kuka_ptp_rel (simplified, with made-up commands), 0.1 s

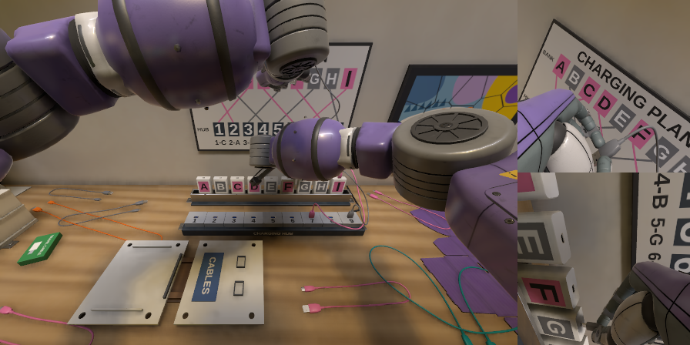R joints 130 9 -115 67 45 -86 46, 699 -151 127, 8 -79 -61, 100 6 5, 0, tips 15 41 124, 16 58 125, 6 45 63, -10 43 56. L joints 142 14 -86 92 41 -82 153, 651 -82 395, 67 -61 -42, -67 -74 0, 4, tips 17 -33 107, 18 -59 107, 6 -45 63, -10 -43 56. Torso joints 343. Base. Head 0 33. Camera 199 0 443, 84 0 -54, 0 -100 0

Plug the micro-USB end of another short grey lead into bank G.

R: PTP_REL {A1 -0.13, A2 -0.04, A3 -0.03, A4 -0.06, A5 -0.08, A6 0.04, A7 0.07}
L: GRIP(0.0)
